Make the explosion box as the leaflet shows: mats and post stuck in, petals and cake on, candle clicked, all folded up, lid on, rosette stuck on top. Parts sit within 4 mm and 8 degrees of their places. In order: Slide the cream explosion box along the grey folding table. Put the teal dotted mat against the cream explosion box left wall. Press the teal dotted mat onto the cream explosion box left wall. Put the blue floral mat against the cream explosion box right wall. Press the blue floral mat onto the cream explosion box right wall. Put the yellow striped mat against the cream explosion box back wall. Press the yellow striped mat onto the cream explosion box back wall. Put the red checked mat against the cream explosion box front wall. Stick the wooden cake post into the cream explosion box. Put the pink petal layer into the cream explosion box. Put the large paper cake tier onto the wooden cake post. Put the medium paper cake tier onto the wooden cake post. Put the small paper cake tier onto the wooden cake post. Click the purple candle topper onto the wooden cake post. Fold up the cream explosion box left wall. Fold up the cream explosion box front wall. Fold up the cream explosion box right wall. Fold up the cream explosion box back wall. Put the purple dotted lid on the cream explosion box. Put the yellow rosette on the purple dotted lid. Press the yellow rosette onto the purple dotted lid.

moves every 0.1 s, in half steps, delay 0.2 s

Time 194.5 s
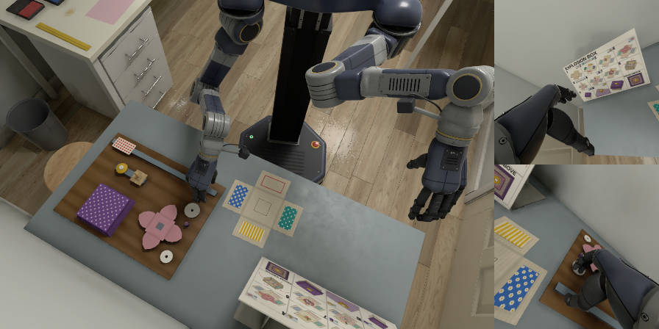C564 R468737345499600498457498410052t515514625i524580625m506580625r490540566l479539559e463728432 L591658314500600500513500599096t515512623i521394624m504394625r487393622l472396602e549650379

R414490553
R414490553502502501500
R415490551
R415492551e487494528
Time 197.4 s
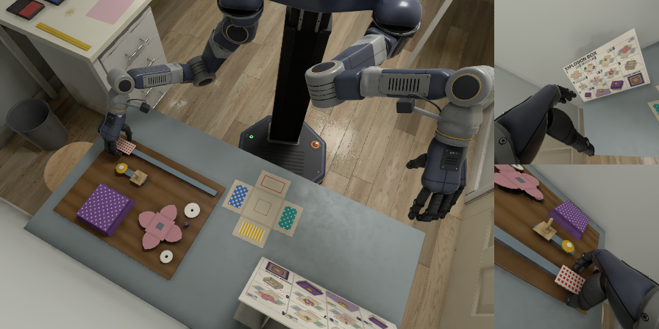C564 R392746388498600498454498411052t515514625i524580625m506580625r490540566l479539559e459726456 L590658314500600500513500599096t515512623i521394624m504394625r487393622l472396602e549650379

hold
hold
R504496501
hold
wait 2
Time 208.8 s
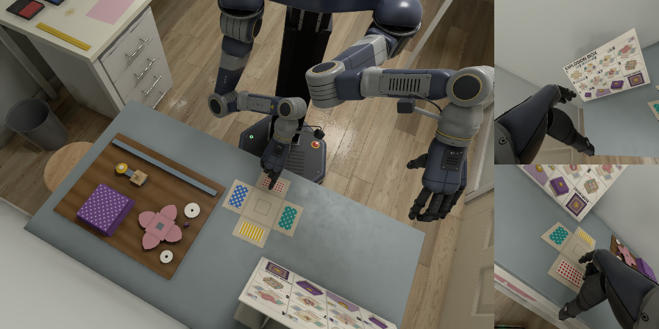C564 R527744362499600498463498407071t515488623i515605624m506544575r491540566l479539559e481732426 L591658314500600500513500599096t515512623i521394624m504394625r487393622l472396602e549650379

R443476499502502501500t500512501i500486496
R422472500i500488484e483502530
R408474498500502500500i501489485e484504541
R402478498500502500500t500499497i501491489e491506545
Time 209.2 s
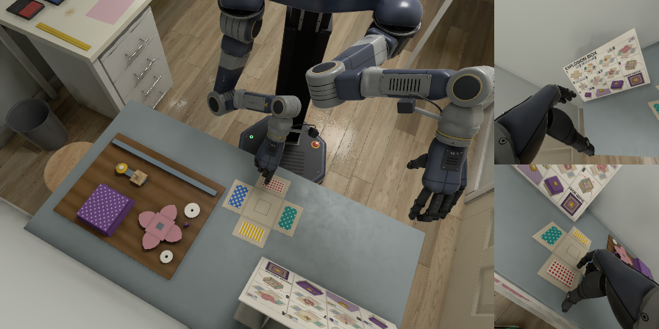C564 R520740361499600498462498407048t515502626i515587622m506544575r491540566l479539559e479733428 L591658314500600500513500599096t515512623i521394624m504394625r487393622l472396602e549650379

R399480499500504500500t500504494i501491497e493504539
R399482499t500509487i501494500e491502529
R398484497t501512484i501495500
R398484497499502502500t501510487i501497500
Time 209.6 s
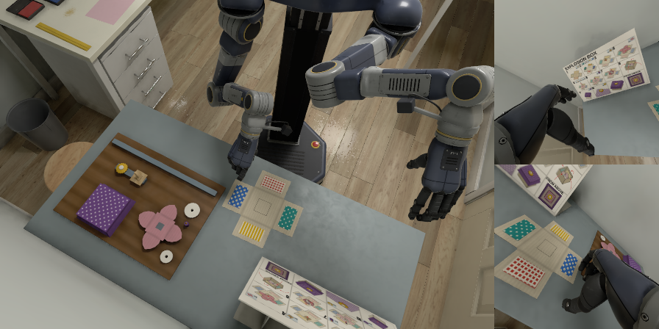C564 R498735361499600499460499408039t515505623i516574608m506544575r491540566l479539559e477734438 L591658314500600500513500599096t515512623i521394624m504394625r487393622l472396602e549650379

R398484497499504502500t501509493
R399486499502504501500t501508498
R399486499t500504499e457484501
R399488499500504500500t500502500e455482504
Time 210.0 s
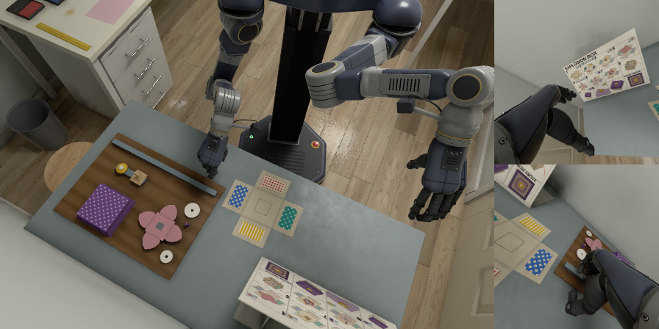C564 R475732360499600499459498409022t516519607i518568608m506544575r491540566l479539559e474733441 L591658314500600500513500599096t515512623i521394624m504394625r487393622l472396602e549650379

R398490497t500503500
R398490497500502500500t500501500i500497499m500500499
R399492499500502500500t501502500i499500500
R399492499499504502500
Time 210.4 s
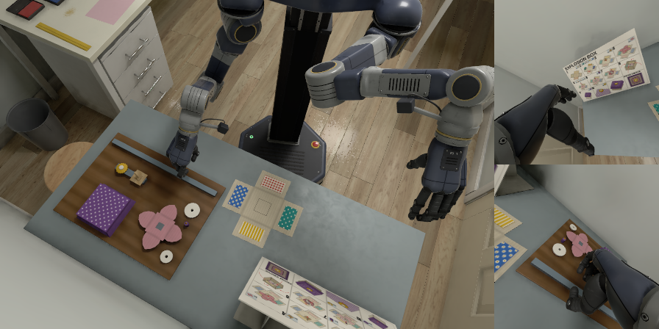C564 R453730359499600499457499410017t517524607i518568608m506544575r491540566l479539559e465730442 L591658314500600500513500599096t515512623i521394624m504394625r487393622l472396602e549650379

R399494499i500501500e457474501
R400498497500502500500t500501500m500500501e455472501
R405502498500504500500
R415504499
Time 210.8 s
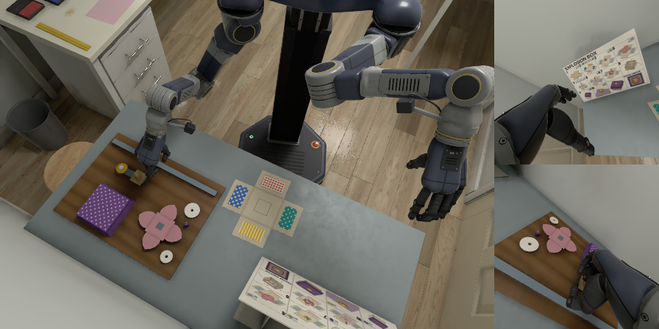C564 R430729359499600500455499410015t517526607i517568608m506544574r491540566l479539559e456725442 L590658314500600500513500599096t515512623i521394624m504394625r487393622l472396602e549650379

R438508500
R462510499
R484506500
R499500502499502502500
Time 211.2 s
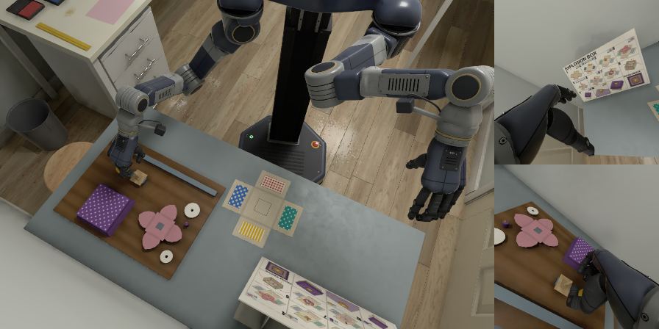C564 R411730358500600500454500411014t517526607i517568608m506544575r491540566l479539559e449720441 L590658314500600500513500599096t515512623i521394624m504394625r487393622l472396602e549650379

R503498503
hold
hold
hold
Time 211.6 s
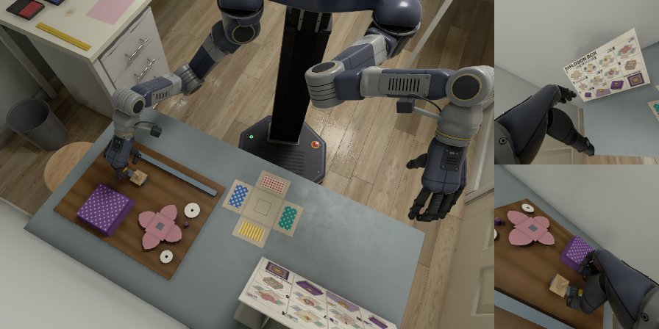C564 R409731358499600500453499412014t517526607i517568608m506544575r491540566l479539559e449720441 L591658314500600500513500599096t515512623i521394624m504394625r487393622l472396602e549650379

hold
R504496501
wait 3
R502514501
R502532501
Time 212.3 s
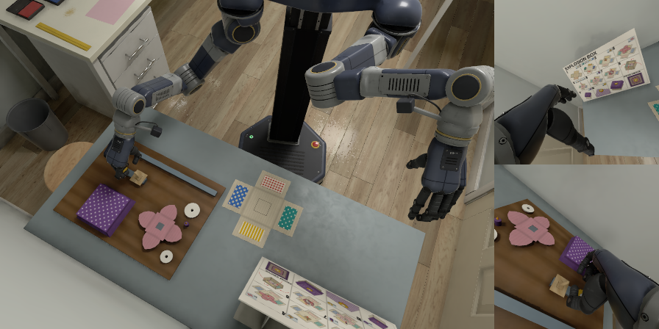C564 R409731358499600500453499412014t517526607i517568608m506544575r491540566l479539559e449720441 L590658314500600500513500599096t515512623i521394624m504394625r487393622l472396602e549650379

R503538503
R504534501
R503530500
R502524501500500500500
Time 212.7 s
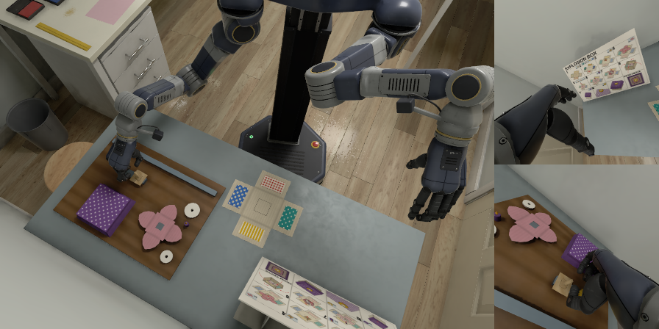C564 R409736358499600500453500412014t517526607i517568608m506544575r491540566l479539559e452722442 L590658314500600500513500599096t515512623i521394624m504394625r487393622l472396602e549650379

R500512503
hold
R503498503
hold
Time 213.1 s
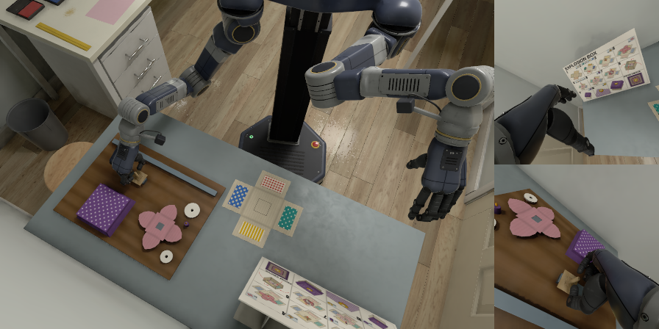C564 R409742358500600500453500412014t517526607i517568608m506544575r491540566l479539559e454724443 L590658314500600500513500599096t515512623i521394624m504394625r487393622l472396602e549650379

Rt500504500i500496500
R502498501t500505500i500495500
Ri500495500
Ri501495500
Rt500501500i501495500
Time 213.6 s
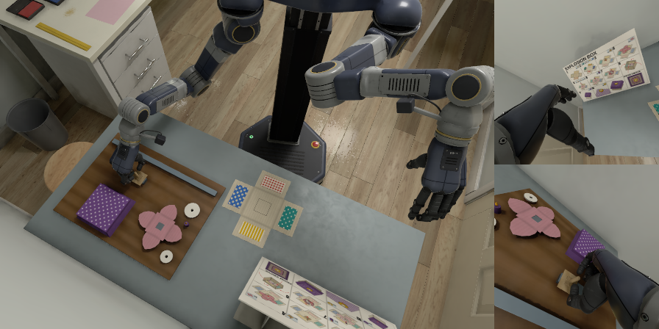C564 R409742358500600500453500412010t517529607i518565608m506544575r491540566l479539559e455724443 L590658314500600500513500599096t515512623i521394624m504394625r487393622l472396602e549650379

Rt500502500i501495500
Rt500503500i500495500
Rt500503500i500495500
Rt500504500i500499500
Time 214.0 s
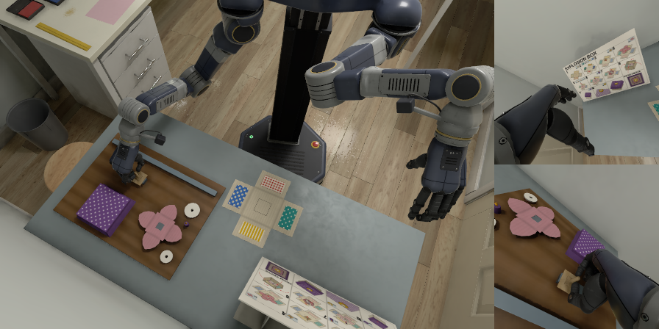C564 R409742358500600500453500412004t517532607i519559608m506544575r491540566l479539559e455724443 L590658314500600500513500599096t515512623i521394624m504394625r487393622l472396602e549650379

Ri500501500
Rt500500499i500498499
Rt500502497i501493496m500500497r499500498l500501499
Rt501506496i502490495r500500497l501500497
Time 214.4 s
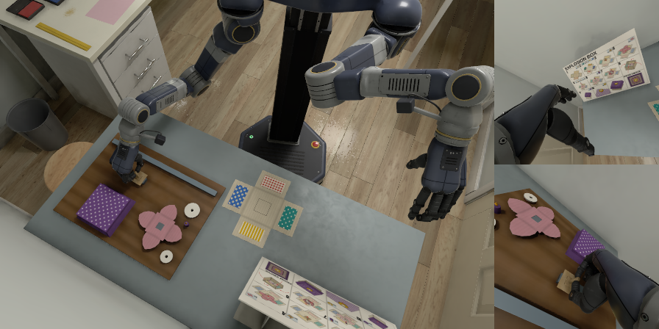C564 R409742358500600500453500412000t517536607i519557608m506544575r491540566l479539559e455724443 L590658314500600500513500599096t515512623i521394624m504394625r487393622l472396602e549650379

Rt501508496i502491495m500500497r500500497l501501497
R502496501t501509496m500500497r500500497
R504482501i501492496m500500497r500500497l501500498e486490501
R508468499i501491496m500500497r500500497l500500498
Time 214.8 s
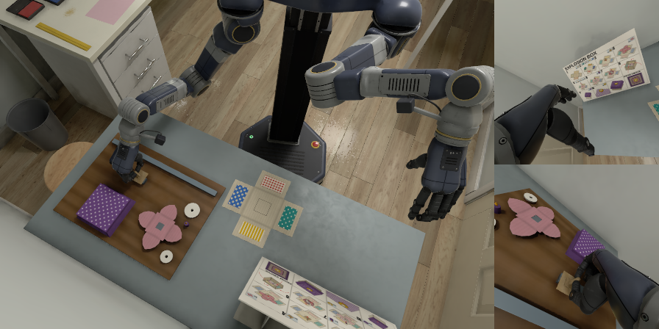C564 R409742358500600500453500412000t517535606i519554607m506544572r490540563l479539557e455724443 L590658314500600500513500599096t515512623i521394624m504394625r487393622l472396602e549650379

R529464496m500500497r500500497l500500498
R556468490500498500500
R578476485t502509496m500500497r500501497l500501498
R594484482500498500500
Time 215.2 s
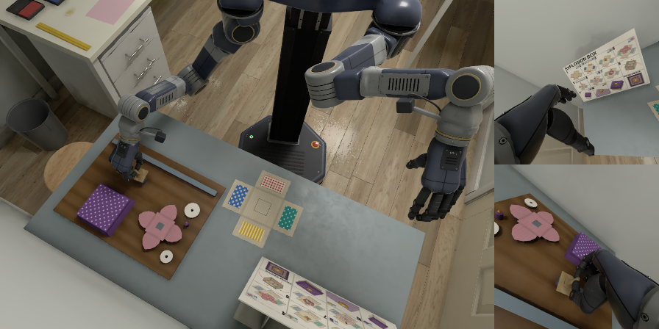C564 R412737357500600500453500412000t517536606i521553608m506544568r490540560l479540554e453723442 L590658314500600500513500599096t515512623i521394624m504394625r487393622l472396602e549650379

R600490480i499492494m500500497l500501498
R600494480501498498500m500501498r499501499e516508484
R599496482
R599498482500498500500
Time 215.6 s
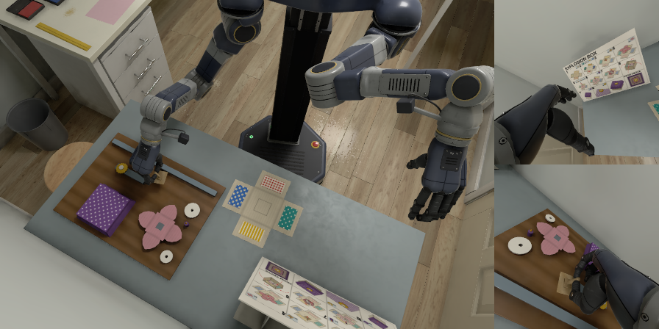C564 R431733353499600500454499411000t517536606i520553608m506544565r491541557l479541552e457726440 L591658314500600500513500599096t515512623i521394624m504394625r487393622l472396602e549650379

R600498480500496500500m500501499r500501499l500501499
R600500480
R599502479e507498470
R598504480500498500500
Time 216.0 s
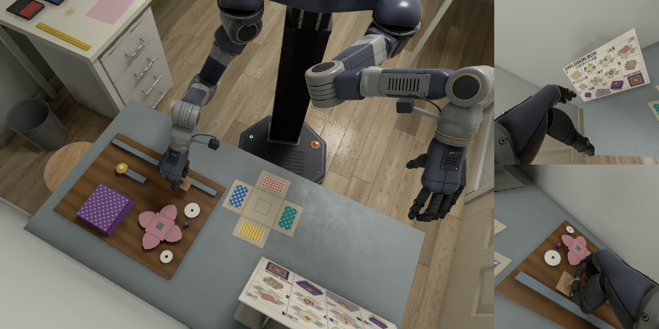C564 R452733348500600500456500410000t517536606i519554608m506545563r490542557l478541551e461727435 L590658314500600500513500599096t515512623i521394624m504394625r487393622l472396602e549650379

R598504480
R599504482501498498500
R599506482
R598508480500498500500e514490452
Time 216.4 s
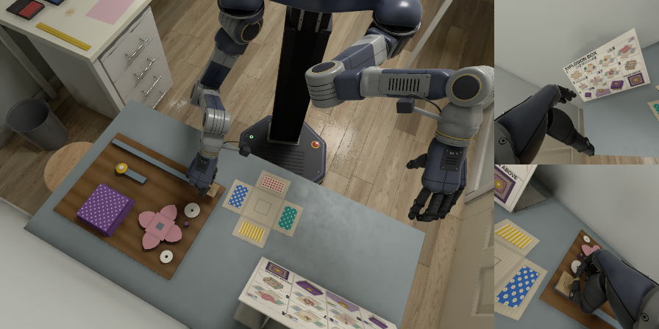C564 R474734344499600500457500410000t518536606i519554608m506545562r490542556l478542551e464727428 L591658314500600500513500599096t515512623i521394624m504394625r487393622l472396602e549650379

R598510480e516488450
R596514482498498499500e521488450
R591516482498498499500e527488455
R579518483500498500500
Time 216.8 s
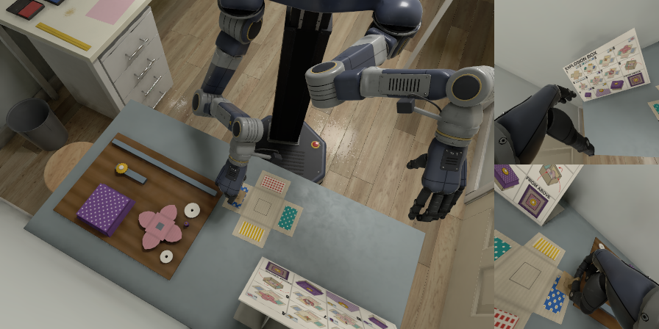C564 R495736339500600501458500409000t518536606i519554608m506545562r490542556l478542551e467725418 L591658314500600500513500599096t515512623i521394624m504394625r487393622l472396602e549650379

R559518489500498500500
R535516496
R516508500
R504502501
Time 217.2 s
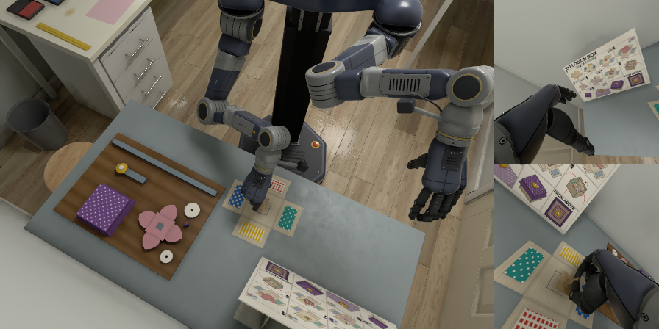C564 R512740335499600501459500409000t518536606i519554608m506545562r490542556l478542551e473723409 L591658314500600500513500599096t515512623i521394624m504394625r487393622l472396602e549650379

hold
hold
hold
hold
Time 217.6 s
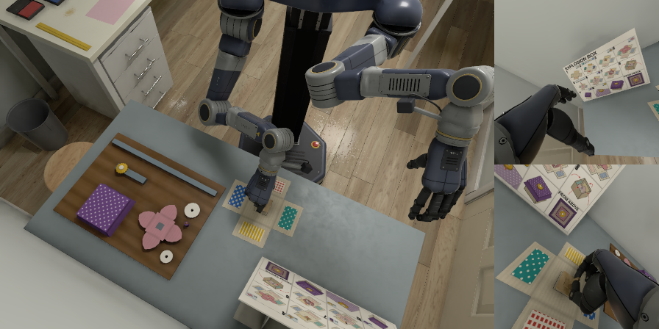C564 R514741335500600500459500409000t518536606i519554608m506545562r490542556l478542551e474723409 L591658314500600500513500599096t515512623i521394624m504394625r487393622l472396602e549650379

hold
hold
R499500502
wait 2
R500498503
R500500503497498503500
R502504501495496506500
R502510501494494508500
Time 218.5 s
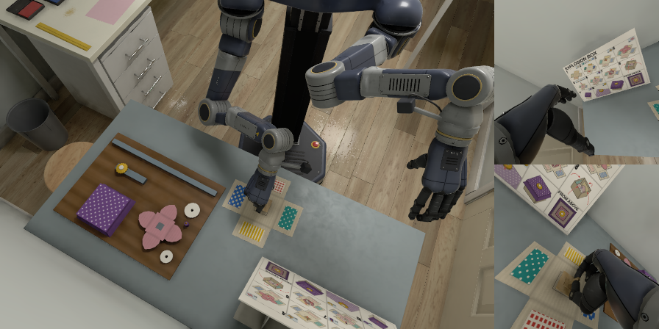C564 R514741335500600500460500409000t518536606i519554608m506545562r490542556l478542551e474723409 L591658314500600500513500599096t515512623i521394624m504394625r487393622l472396602e549650379

R502512501492494509500
R502514501492496509500
R500514500495496506500
R499516502
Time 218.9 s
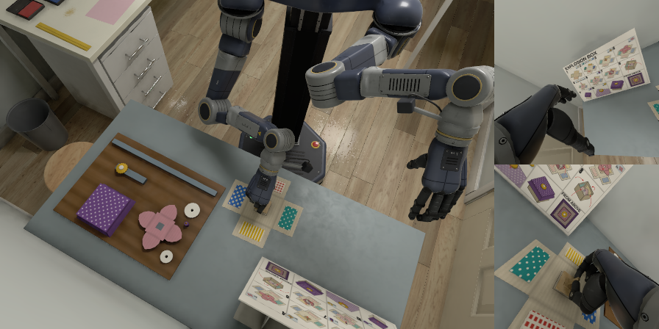C564 R514744334493600495464493407000t518536606i519554608m506545562r490542556l478542551e474724411 L591658314500600500513500599096t515512623i521394624m504394625r487393622l472396602e549650379

R499516502
R500512503
hold
R502506501
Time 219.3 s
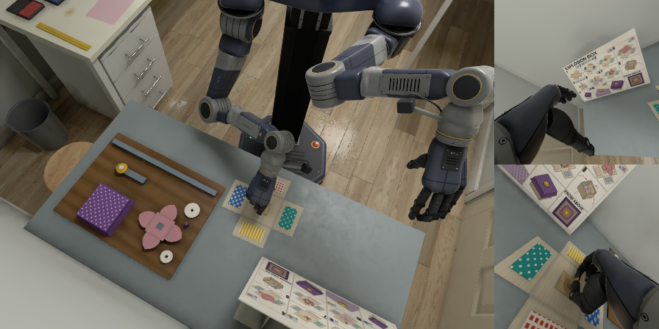C564 R514747334492599493465491407000t518536606i519554608m506545562r490542556l478542551e474726414 L591658314500600500513500599096t515512623i521394624m504394625r487393622l472396602e549650379

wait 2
Rt501504499i501495498
Rt500500501i500499500
Rt500498500i500501500
Rt500497500i500503500
Rt500496500i499504500
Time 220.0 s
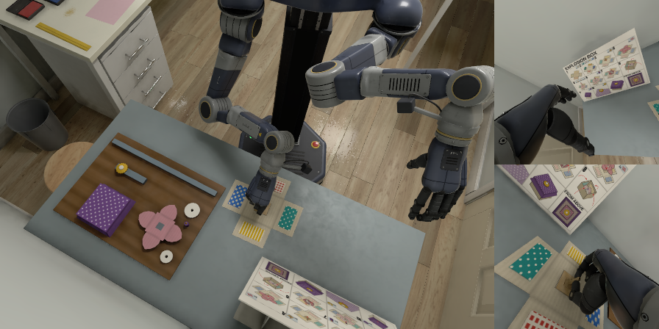C564 R514747334492599493465491407000t517535606i519554608m506545562r490542556l478542551e474726414 L591658314500600500513500599096t515512623i521394624m504394625r487393622l472396602e549650379

Rt500493501i499511500m500499503r500499502l500499501
Rt500493501i499511500m500498507r500497503l501497503
Rt500496500i499508500m500498507r500499506l500499504
Rm500499507r500499504l500499503
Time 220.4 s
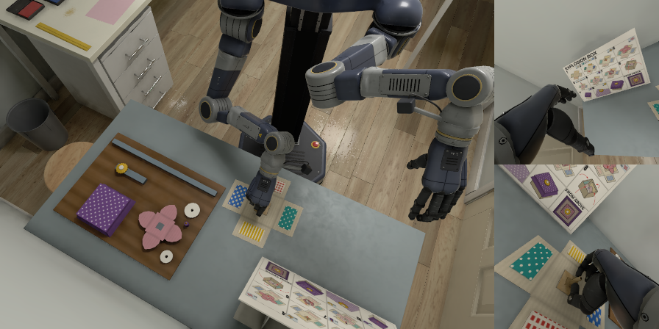C564 R514748334492599494465491407010t517529607i518562608m506545564r490541557l478541551e474726414 L591658314500600500513500599096t515512623i521394624m504394625r487393622l472396602e549650379

Rm500500505r500500503l501499506
Rr500500502
Rr500500502
Rm500500501r500500502
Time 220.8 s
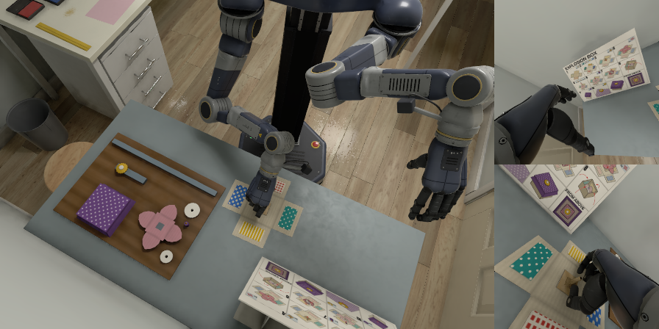C564 R514748334492599494465491407014t517526606i517567608m506543573r490540562l479539557e474726414 L591658314500600500513500599096t515512623i521394624m504394625r487393622l472396602e549650379

Rr500500502
Rr500500502
R500490503t499492501i499508500
R500476503t498491502i498512502
R492464501t498491502e490486481
R476458498500502500500t499494501
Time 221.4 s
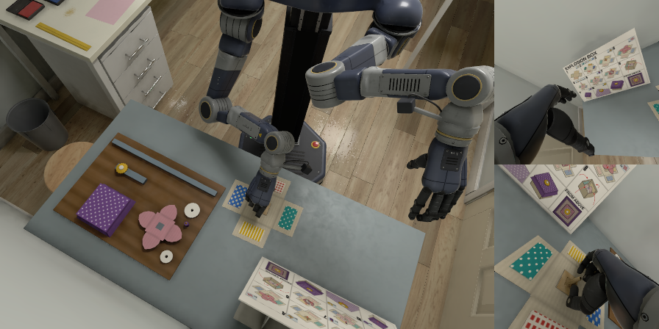C564 R514747334492599494465491407017t517524607i517569608m506543574r490540565l479539559e474726414 L591658314500600500513500599096t515512623i521394624m504394625r487393622l472396602e549650379

R451460496
R426470492501502498500
R410478489503504497500
R402482488e465494520
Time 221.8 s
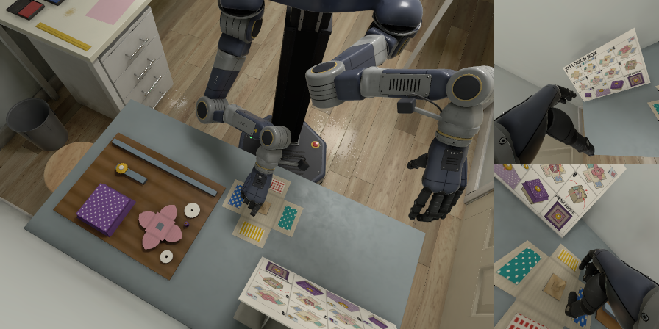C564 R508739333492599494464491407032t516515608i515579610m506543574r490540566l479539559e471724412 L591658314500600500513500599096t515512623i521394624m504394625r487393622l472396602e549650379

R402486488501504498500e465494520
R402488488500504497500e469494518
R402490488500504497500e470492517
R402492488501504498500e471488512
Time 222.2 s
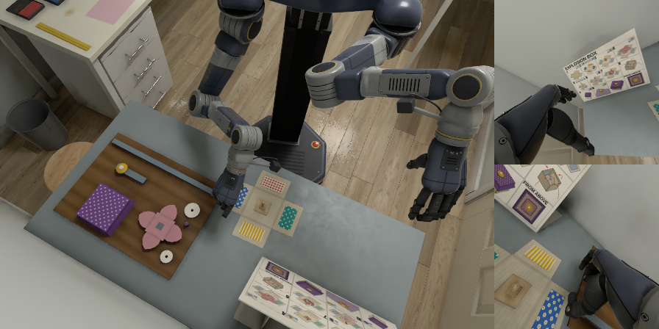C564 R487735331494600496461493408032t516514608i515579610m506543574r490540566l479539559e464723417 L591658314500600500513500599096t515512623i521394624m504394625r487393622l472396602e549650379

R402494488501504498500e473486511
R402496488501504498500e474486509
R402498488501504498500e474484507
R402498488501504498500e473482504
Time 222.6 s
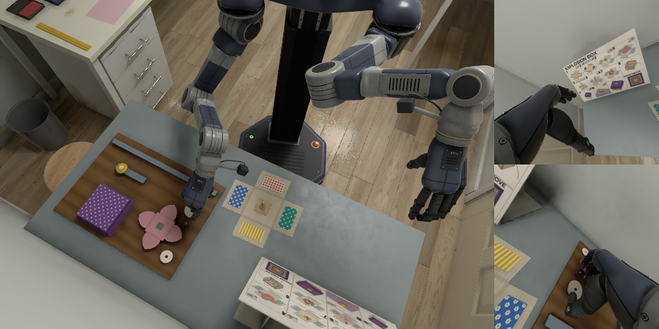C564 R466734328495600497459495409032t516514608i515579610m506543574r490540566l479539559e458721420 L591658314500600500513500599096t515512623i521394624m504394625r487393622l472396602e549650379

R402500488500504497500e473482501
R402504488500504497500e474480499
R407506490500504500500e477478496
R414510490500504500500e478478495
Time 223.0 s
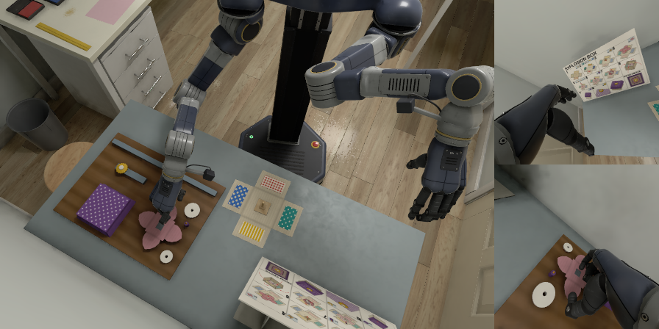C564 R444734325498600498456497410032t516514608i515579610m506543574r490540566l479539559e452717421 L590658314500600500513500599096t515512623i521394624m504394625r487393622l472396602e549650379

R431514495
R456514497500502500500
R479510498
R494504500
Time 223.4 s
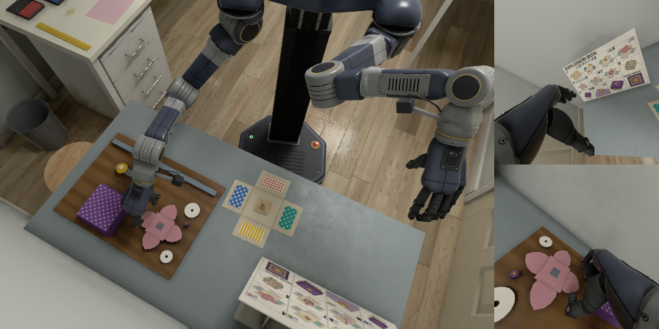C564 R425737323499600499454498411032t516514608i515579610m506543574r490540566l479539559e447712420 L590658314500600500513500599096t515512623i521394624m504394625r487393622l472396602e549650379

hold
hold
hold
R502498501
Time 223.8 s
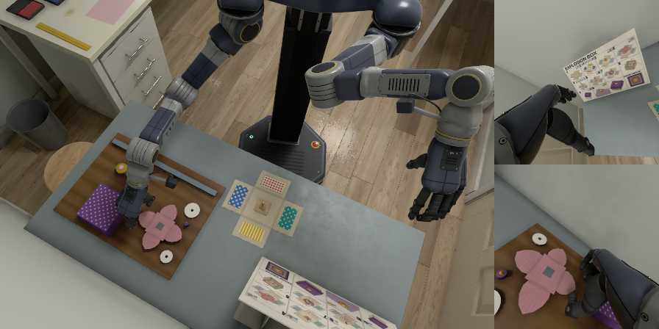C564 R422738322499600499454498411032t516514608i515579610m506543574r490540566l479539559e447712420 L591658314500600500513500599096t515512623i521394624m504394625r487393622l472396602e549650379

R502500501
R503514500
R503530500498502499500
R503536500
R502534501
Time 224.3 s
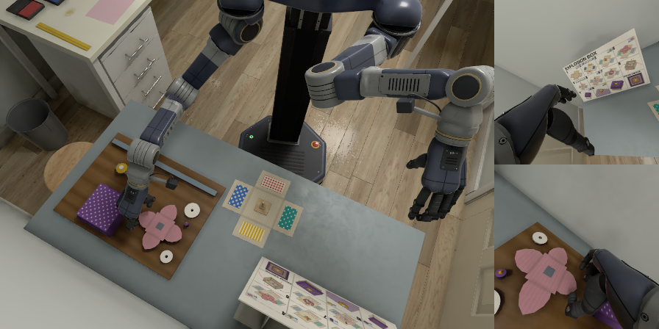C564 R422741322499600499453498412032t516514608i515579610m506543574r490540566l479539559e447712420 L590658314500600500513500599096t515512623i521394624m504394625r487393622l472396602e549650379

R503530503
R503524503
R503512503
hold
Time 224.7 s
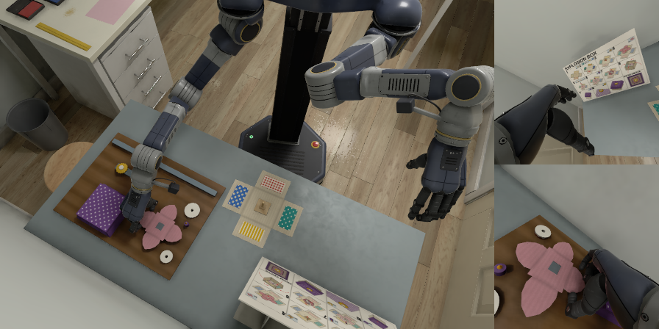C564 R422748322499600498453498412032t516514608i515579610m506543574r490540566l479539559e449715421 L590658314500600500513500599096t515512623i521394624m504394625r487393622l472396602e549650379

R502498501
hold
Rt501504498i501496498
Rt500502500i500498500
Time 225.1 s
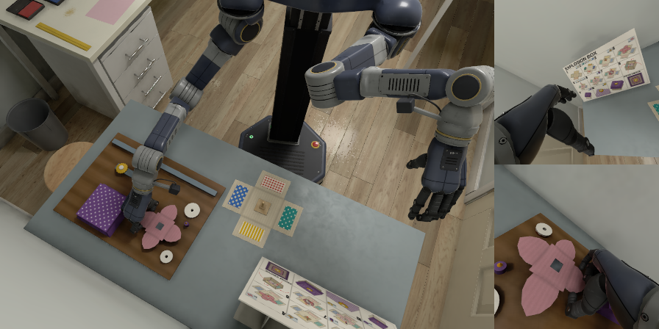C564 R422750322499600498453498412032t516514608i515579610m506543574r490540566l479539559e450716422 L590658314500600500513500599096t515512623i521394624m504394625r487393622l472396602e549650379

Rt500505499i500496499m500500497r500501498l500500498
Rt500503500r500500497
Rm500500497r500500497l501500497
Ri500498499m500500497r500500497
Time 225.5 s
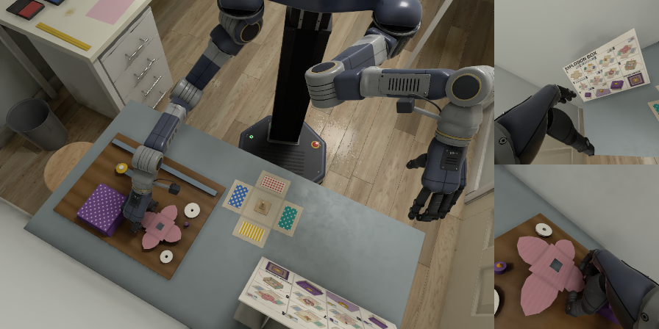C564 R422750322499600498453498412028t516517608i516577609m506543572r490540564l479539558e450716422 L591658314500600500513500599096t515512623i521394624m504394625r487393622l472396602e549650379

Rm500500497r500500497l501501497
Rm500500497r500500497
R502496501t501504498i501496498m500500497r500500497l500500498
R503484503m500500497r500501498l500501498
R507466501
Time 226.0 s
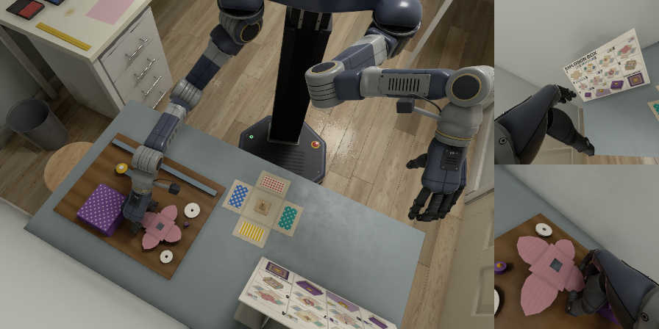C564 R422750322499600498453498412028t516517608i516577608m506543568r490540560l479540555e450716422 L590658314500600500513500599096t515512623i521394624m504394625r487393622l472396602e549650379

R523452507
R545446512500498500500t499504499i500494499m500501499r499501499l500501499
R570450517e502502501
R588458519500498500500e509508502
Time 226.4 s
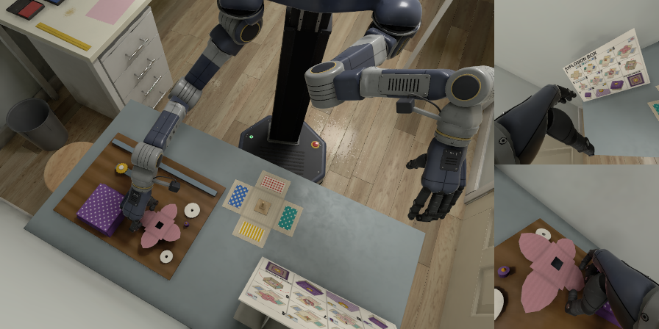C564 R424744323499600498453498412028t517518607i516578608m506543565r491541558l479541553e449715421 L590658314500600500513500599096t515512623i521394624m504394625r487393622l472396602e549650379

R596470523500498500500e516514500
R600476524501496498500e520514498
R601482523e521514494
R601486523502498501500e523512491
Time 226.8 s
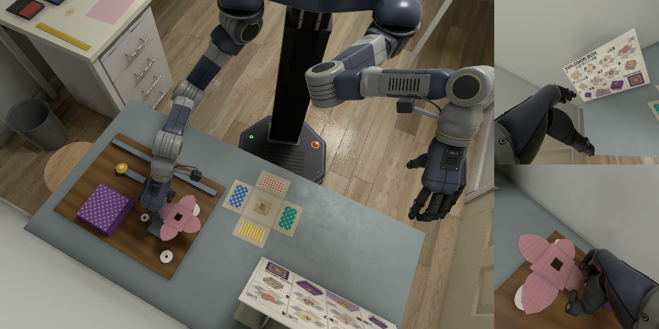C564 R441735326499600497454497411028t516518607i516577608m506544565r490542558l479541552e451717422 L591658314500600500513500599096t515512623i521394624m504394625r487393622l472396602e549650379

R603492524502496501500e525512489
R600494524e525510489
R600498524501498498500e526510485
R601502523501496498500e527510484
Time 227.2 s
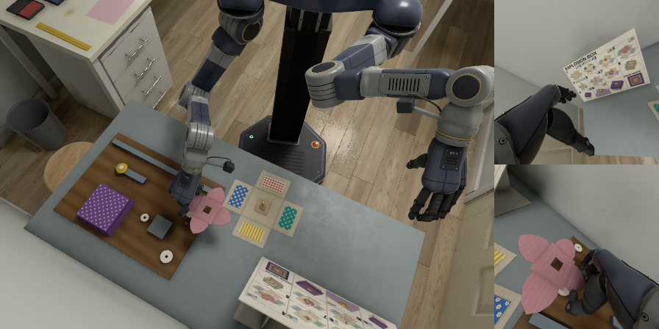C564 R463732331499600498456497410028t516518607i516577608m506544565r490542558l479541552e457721421 L591658314500600500513500599096t515512623i521394624m504394625r487393622l472396602e549650379

R601508523e529510485
R600514524500498500500e530510486
R591522522500498500500e530510489
R578530519e528512495
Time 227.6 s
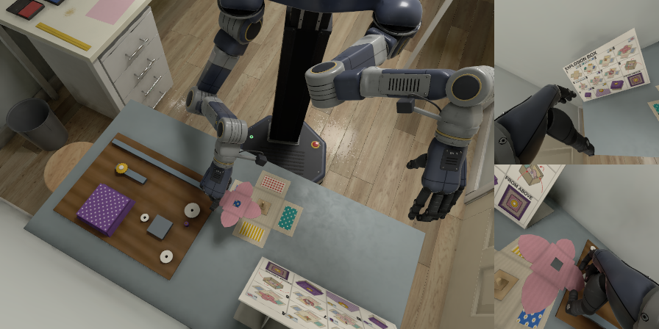C564 R485732336499600498458498409028t516518607i516578608m506544565r490542558l479541552e463723419 L591658314500600500513500599096t515512623i521394624m504394625r487393622l472396602e549650379

R554530514501498498500
R529526509
R512514505500498500500
R503504503
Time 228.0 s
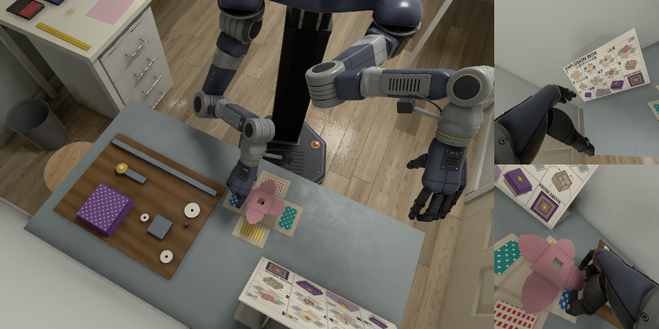C564 R502738339499600498459498409028t516518607i516578608m506544565r490542558l479541552e469726418 L591658314500600500513500599096t515512623i521394624m504394625r487393622l472396602e549650379

hold
hold
R502502501500500503500
R499504502502498507500
